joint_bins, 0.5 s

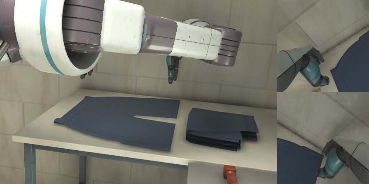R joints 106 39 -81 71 65 -57 29, 959 -249 147, -2 0 -100, 99 13 -2, 62, tips 21 17 153, 30 99 154, 6 99 154. L joints 81 32 -48 92 31 -86 48, 867 164 137, -1 0 -100, -99 -13 1, 62, tips 22 -17 153, 30 -99 155, 6 -99 154. Torso joints 448. Base. Camera -570 -551 500, 92 28 -27, 31 -95 6

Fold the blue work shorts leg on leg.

120 99 125 72 138 150 102 132 128 128 128 128 128 128 128 128 128 123 122 120 115 120 143 131 133 128 128 128 128 128 128 128 128 128 128 128 128 128
